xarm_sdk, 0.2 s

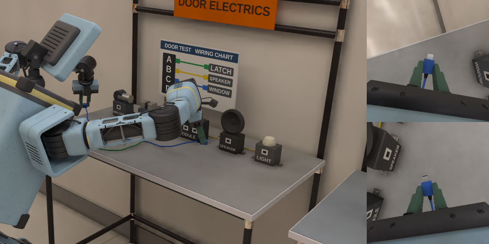R 620 -383 80, 21 -27 -94, -77 -64 1, 21. L 537 270 79, 15 31 -94, 90 -43 0, 21. Base. Camera -669 -1451 722, 70 64 -33, 68 -73 5
right.set_servo_cartesian([619.6, -383.1, 79.9, 179.4, -20.1, -50.2])
right.set_gripper_position(161)
left.set_servo_cartesian([536.6, 270.3, 78.8, -180.0, -20.1, 64.6])
left.set_gripper_position(161)
base.move(0.0, 0.0, 0.0)

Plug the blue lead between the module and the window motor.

right.set_servo_cartesian([627.2, -364.0, 80.9, 179.8, -19.8, -41.9])
right.set_gripper_position(3)
left.set_servo_cartesian([549.8, 268.2, 80.8, -180.5, -20.2, 55.8])
left.set_gripper_position(0)
base.move(0.1, 0.0, 0.0)
